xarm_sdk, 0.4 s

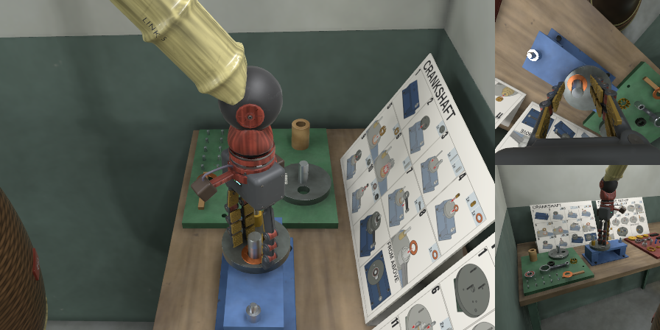R 574 -180 110, -1 0 -100, -31 95 0, 56. Camera 418 -713 743, 21 74 -64, 95 -31 -4
arm.set_servo_cartesian([573.8, -180.4, 110.3, 179.7, -0.6, -162.0])
arm.set_gripper_position(363)

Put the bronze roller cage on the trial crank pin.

arm.set_servo_cartesian([576.2, -175.5, 161.5, 179.7, -0.5, -163.5])
arm.set_gripper_position(312)
